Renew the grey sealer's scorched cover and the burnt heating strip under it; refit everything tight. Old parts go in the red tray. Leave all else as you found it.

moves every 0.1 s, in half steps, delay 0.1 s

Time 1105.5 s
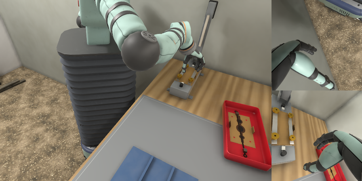C539 R564604417501600500596500528050t513508605i520570605m506570605e504548347 L419715564428567518431429487081t513510603i518411604m503411605e420599540

hold
hold
R501500502
hold
hold
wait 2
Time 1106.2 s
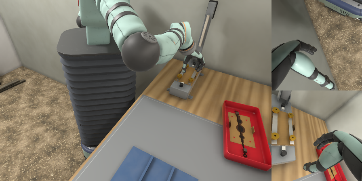C539 R564604417500600500596500527050t513508605i520570605m506570605e504548347 L419715564428567518431429487081t513510603i518411604m503411605e420599540

hold
hold
hold
hold
hold
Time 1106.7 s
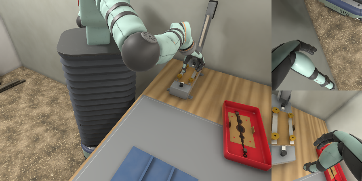C539 R564604417500600500596500527050t513508605i520570605m506570605e504548347 L419715564428567518431429487081t513510603i518411604m503411605e420599540

done
